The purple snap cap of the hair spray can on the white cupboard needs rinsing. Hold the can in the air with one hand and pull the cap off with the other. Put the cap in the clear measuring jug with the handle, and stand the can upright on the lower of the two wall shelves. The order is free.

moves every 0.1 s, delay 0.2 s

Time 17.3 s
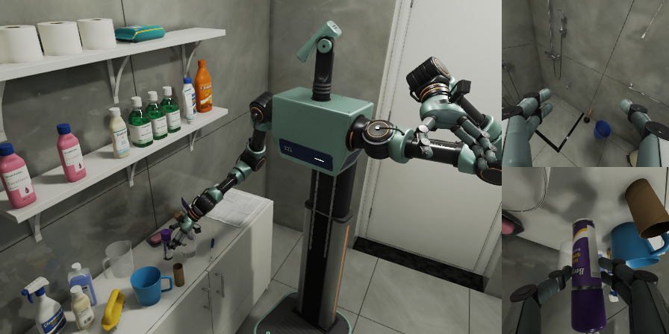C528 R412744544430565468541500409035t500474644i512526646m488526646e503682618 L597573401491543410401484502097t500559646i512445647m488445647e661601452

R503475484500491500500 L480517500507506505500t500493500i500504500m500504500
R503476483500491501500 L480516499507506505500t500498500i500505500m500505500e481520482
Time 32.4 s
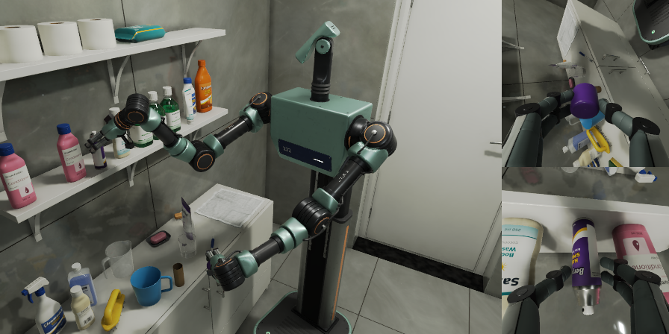C528 R370622524426563525467498406043t500470645i512530646m488530646e453643547 L470713475471559576524581446033t500526645i512476646m488475646e550663477

Rt500498501
R503498500t500494501i500506500m500506500
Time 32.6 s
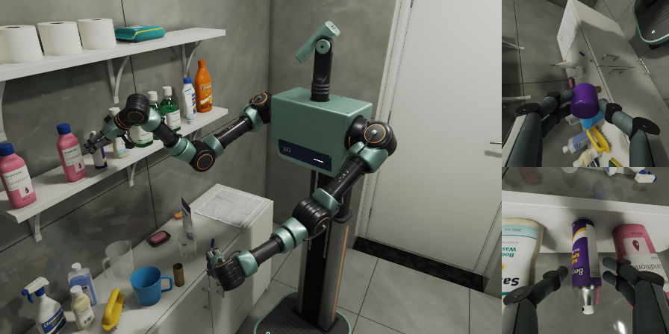C528 R370622524426563525467498406052t500465645i512534646m488534646e453643547 L470713475471559576524581446033t500526645i512476646m488475646e550663477

R509497498t500491500i500509500m500509500
R517495494t500493500
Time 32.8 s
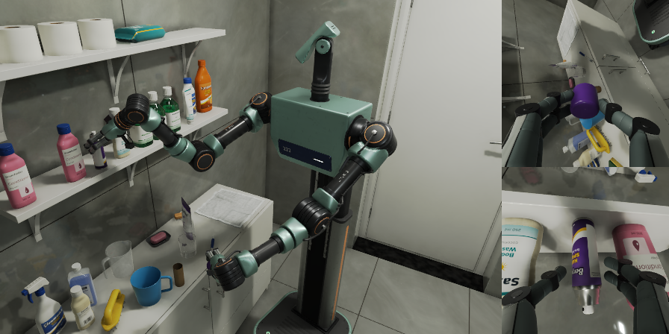C528 R370622524426563525467498406055t500463645i512535646m488536646e453643547 L470713475471559576524581446033t500526645i512476646m488475646e550663477

R530492489500499501500
R539493483500496501500
